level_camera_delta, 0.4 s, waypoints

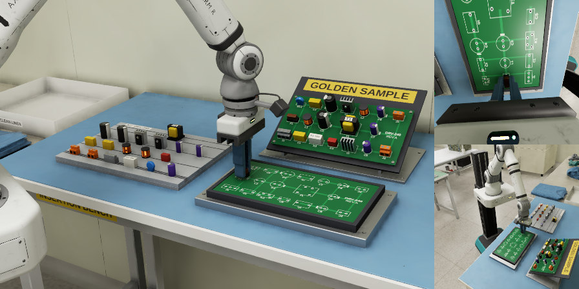R 26 503 1064, -1 100 0, -52 0 -86, 11. Base. Camera 553, -2 39 92, 100 5 0

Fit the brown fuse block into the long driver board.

R500504500500500500510 B500500500
